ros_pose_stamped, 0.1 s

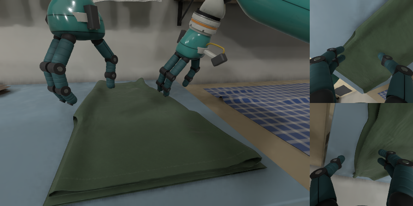R 567 -129 834, 33 24 -92, -58 81 0, 80, tips 0 -49 145, 12 48 146, -12 48 147. L 475 71 864, 0 -1 -100, 77 -64 0, 80, tips 0 49 145, 12 -48 147, -12 -48 147. Base. Head -8 23. Camera 187 -13 945, 91 -14 -39, -15 -99 0
right_pose: {position: {x: 0.5669, y: -0.1292, z: 0.8343}, orientation: {x: -0.297, y: 0.932, z: 0.064, w: 0.195}}
right_gripper: {position: 0.0801}
right_thumb: {thumb_x: 0.0000, thumb_y: -0.0492, thumb_z: 0.1455}
right_index: {index_x: 0.0115, index_y: 0.0478, index_z: 0.1465}
right_middle: {middle_x: -0.0115, middle_y: 0.0481, middle_z: 0.1468}
left_pose: {position: {x: 0.4751, y: 0.0709, z: 0.8636}, orientation: {x: 0.905, y: 0.426, z: -0.003, w: 0.003}}
left_gripper: {position: 0.0799}
left_thumb: {thumb_x: 0.0000, thumb_y: 0.0492, thumb_z: 0.1452}
left_index: {index_x: 0.0115, index_y: -0.0478, index_z: 0.1466}
left_middle: {middle_x: -0.0115, middle_y: -0.0476, middle_z: 0.1469}
base: {forward: 0.0000, left: 0.0000, turn_left: 0.000}
head: {pan: -0.148, tilt: 0.398}

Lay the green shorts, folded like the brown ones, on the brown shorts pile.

right_pose: {position: {x: 0.5672, y: -0.1301, z: 0.8340}, orientation: {x: -0.297, y: 0.933, z: 0.064, w: 0.195}}
right_gripper: {position: 0.0800}
right_thumb: {thumb_x: 0.0000, thumb_y: -0.0495, thumb_z: 0.1455}
right_index: {index_x: 0.0115, index_y: 0.0467, index_z: 0.1465}
right_middle: {middle_x: -0.0115, middle_y: 0.0485, middle_z: 0.1468}
left_pose: {position: {x: 0.4754, y: 0.0700, z: 0.8635}, orientation: {x: 0.905, y: 0.426, z: -0.002, w: 0.002}}
left_gripper: {position: 0.0802}
left_thumb: {thumb_x: 0.0000, thumb_y: 0.0494, thumb_z: 0.1452}
left_index: {index_x: 0.0115, index_y: -0.0482, index_z: 0.1466}
left_middle: {middle_x: -0.0115, middle_y: -0.0477, middle_z: 0.1469}
base: {forward: -0.0001, left: 0.0015, turn_left: -0.005}
